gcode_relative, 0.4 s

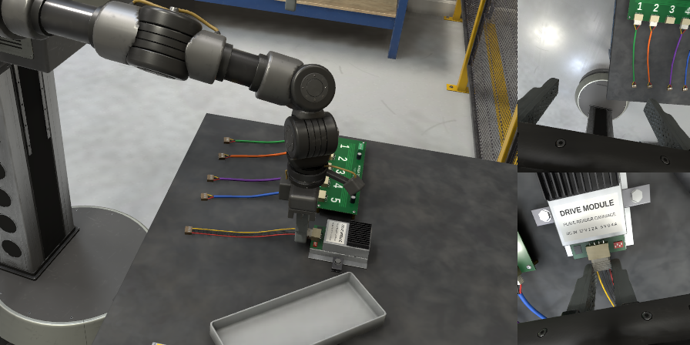R 698 -261 846, 4 1 -100, 18 -98 0, 20. L 549 115 1126, 0 0 -100, 0 -100 0, 110. Camera 881 -1167 1676, -23 76 -61, 94 34 7

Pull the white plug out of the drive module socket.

T1 G91 G1 X-0.1 Y1.2 Z-0.1 A-0.2 B-0.1 C-1.5 S0.1
T2 G91 G1 X0.2 Y-0.6 Z0.0
